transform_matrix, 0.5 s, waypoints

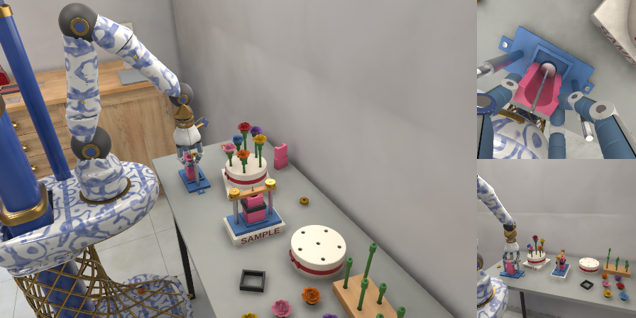R 346 -16 95, 1 5 -100, -8 -100 -5, 30, tips 0 -54 153, 7 4 146, -5 4 145. Base. Camera 77 -1016 735, 35 77 -53, 90 -44 -5
matrix: 0.997 -0.081 0.005 0.346 -0.081 -0.995 0.050 -0.016 0.001 -0.050 -0.999 0.095; gripper: 0.030; thumb: 0.000 -0.054 0.153; index: 0.007 0.004 0.146; middle: -0.005 0.004 0.145
base: 0.000 0.000 0.000

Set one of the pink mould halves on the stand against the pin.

matrix: 0.997 -0.081 0.004 0.346 -0.081 -0.996 0.049 -0.016 0.000 -0.049 -0.999 0.095; gripper: 0.047; thumb: 0.000 -0.069 0.150; index: 0.012 0.007 0.147; middle: -0.013 0.007 0.147
